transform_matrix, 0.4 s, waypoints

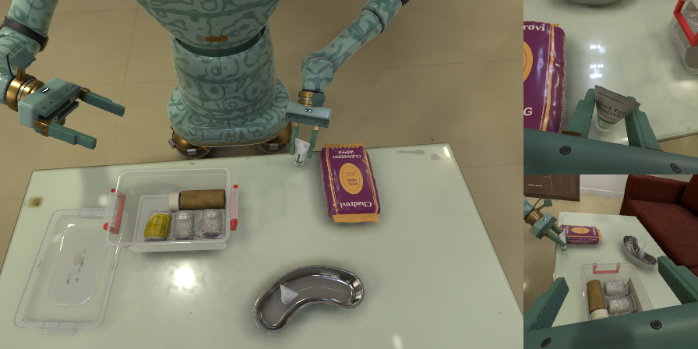R 514 -198 310, 29 89 -35, 91 -15 38, 110. L 447 202 70, 75 -24 -62, -32 -95 -2, 35. Camera 924 75 798, -50 2 -87, 7 100 -1
right matrix: -0.289 0.913 0.286 0.514 0.425 -0.145 0.893 -0.198 0.858 0.380 -0.346 0.310; gripper: 0.110
left matrix: 0.583 -0.316 0.749 0.447 -0.208 -0.949 -0.238 0.202 0.785 -0.017 -0.619 0.070; gripper: 0.035

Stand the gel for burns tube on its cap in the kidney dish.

right matrix: -0.290 0.913 0.287 0.514 0.425 -0.145 0.893 -0.198 0.857 0.381 -0.346 0.310
left matrix: 0.582 -0.316 0.749 0.468 -0.209 -0.949 -0.237 0.203 0.786 -0.018 -0.618 0.120; gripper: 0.029
